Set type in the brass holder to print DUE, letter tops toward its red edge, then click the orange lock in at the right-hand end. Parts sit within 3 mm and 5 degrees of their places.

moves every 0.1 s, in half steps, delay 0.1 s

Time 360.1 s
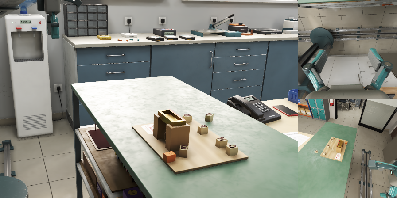C519 R416543541500600500540500408096e397494554

hold
B500497500
B500490500
B500479500
B500468500
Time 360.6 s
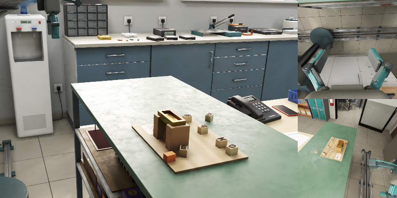C519 R417543538500600500540500408096e398495551

B500457500
B500449500
B500441500
B500436500
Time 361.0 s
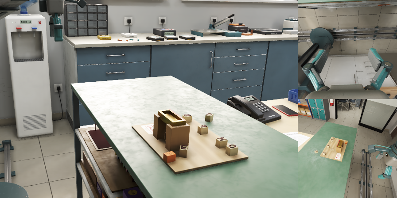C519 R424543522500600500540500408096e404494538

B500431500
B499429500
B499428500
B500429500
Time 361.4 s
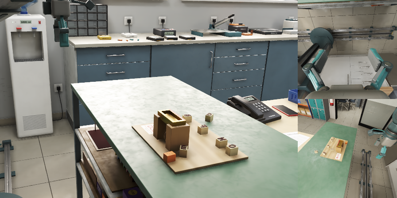C519 R437543492500600500540500408096e418495506

B500431500
B500436500
B500442500
B500450500
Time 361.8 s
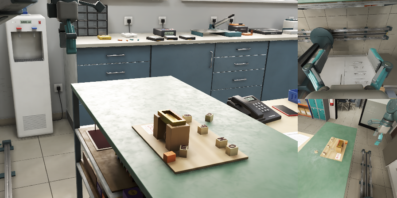C519 R448543468500600500540500408096e428494481

B500458500
B500467500
B500478500
B500489500
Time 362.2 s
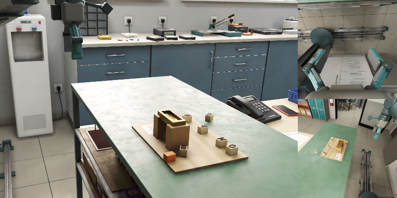C519 R453543455500600500540500408096e433494470

hold
hold
hold
hold
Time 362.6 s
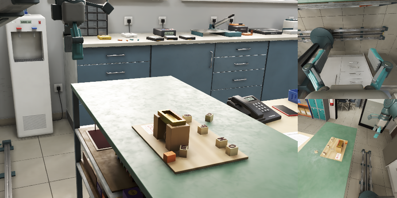C519 R453543454500600500540500408096e434495468

R513500500500510500500
R529504503500524500500
R560520506500548500500
R587538508500570500460
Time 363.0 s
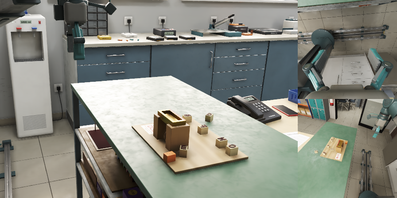C519 R456543455500600500534500406096e436495468

R607554509500586500460
R617564510500594500460
R620570512500596500460
R620572512500598500460
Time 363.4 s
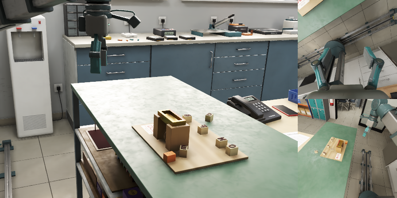C519 R472551456500600500490500401071e449500468

R620574512501598498468
R619576511500598497500
R619578511500598497500
R619578511498596499500
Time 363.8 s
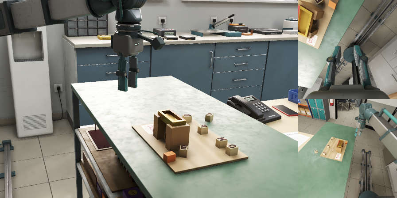C519 R493565458500600500436500423032e471512469

R619578511500596500500
R619580511500596500500
R616580511500596500500
R615580513501594498500
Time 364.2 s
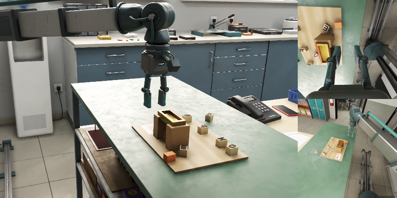C519 R509576460499600500409499459032e485520470

R606576511501586498500
R593570510500576497500
R570556507498558499500
R546540505500540500500
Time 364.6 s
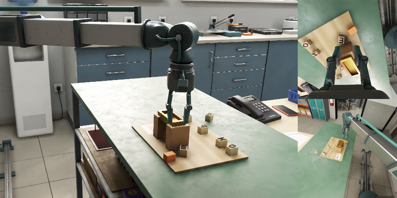C519 R525587462500600500400500504032e501530471

R526524503500522500500
hold
hold
hold
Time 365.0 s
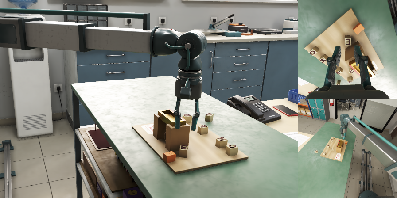C519 R530591462500600500402500518032e507535471

hold
R500514500
R499532502
R497558503
R497576503
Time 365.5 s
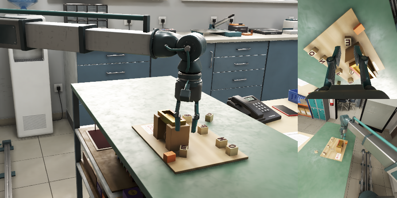C519 R530594462500600500402500518032e507536471

R497584503500502500500
R499580502
R500562500
R500544500
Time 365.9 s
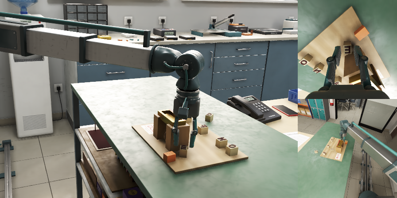C519 R530606463500600500402500518032e507547472

R500524500
R500512500
hold
R500500500500500500477
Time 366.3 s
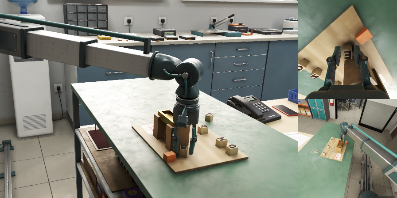C519 R530611463500600500402500518032e507552472

R500500500
hold
hold
hold
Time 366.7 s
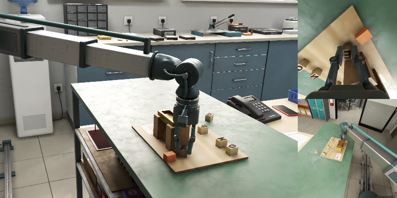C519 R530611463500600500402500518021e507552472

hold
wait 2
R500484500
R500464500
R500428500
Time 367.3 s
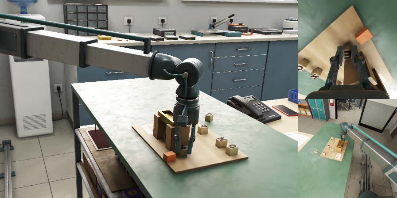C519 R530610463500600500402500518021e507552472

R499398502500496500500
R498372509500484500500
R495362519500466500500
R490376534500436500500
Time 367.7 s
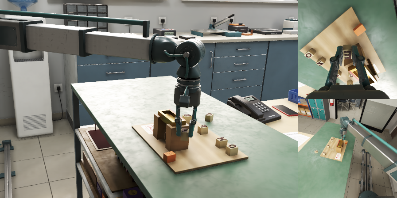C519 R530594463500600500401500515021e506540472

R486400548500408500500
R482434558500388500500
R483458564500380500500
R482480565500376500500
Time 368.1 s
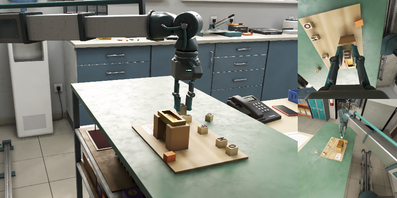C519 R527578472500600500408500460021e503523480

R483492564500376500500
R482504565500376500500
R482512565500376500500
R482520565500376500500
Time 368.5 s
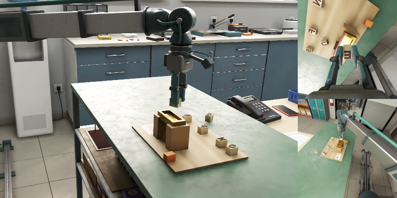C519 R524577481500600500446500416021e501523487

R481526563502376501500
R484530560502384501500
R485530552500396500500
R489528541500420500500
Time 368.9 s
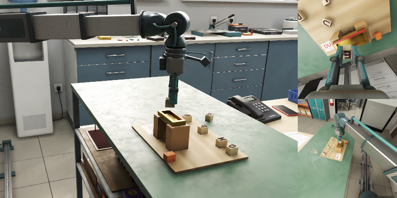C519 R521581490500600500508500400021e498526495

R491524529500444500500
R496516515500468500500
hold
R500502503
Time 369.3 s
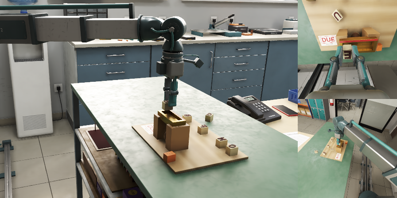C519 R520585495500600500538500408021e496529500

hold
hold
hold
R498504499
R498508499500498500500
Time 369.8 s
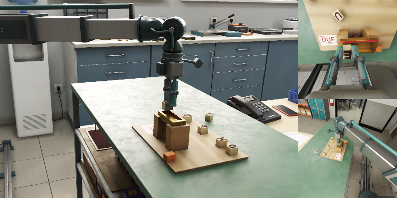C519 R520585495500600500539500408021e496530501

R498512499
R500512500
R500512500
R500512500
